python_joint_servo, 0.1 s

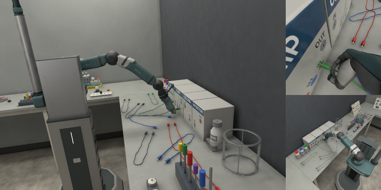R joints 103 71 60 26 94, -76 -721 33, 50 -48 -72, -82 1 -58, 0, tips 18 38 106, 19 51 108, 6 44 66. Torso joints 690. Base. Camera -1367 -331 588, 95 -12 -30, -15 -99 -8
arm.servo_j([1.802, 1.243, 1.045, 0.451, 1.646])
arm.gripper.move(0.000)
arm.move_thumb(0.018, 0.038, 0.106)
arm.move_index(0.019, 0.051, 0.108)
arm.move_middle(0.006, 0.044, 0.066)
torso.move(0.690)
base.move(0.000, 0.000, 0.000)

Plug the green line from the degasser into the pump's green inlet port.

arm.servo_j([1.803, 1.251, 1.018, 0.470, 1.645])
arm.move_thumb(0.020, 0.055, 0.096)
arm.move_index(0.023, 0.035, 0.096)
arm.move_middle(0.006, 0.044, 0.063)
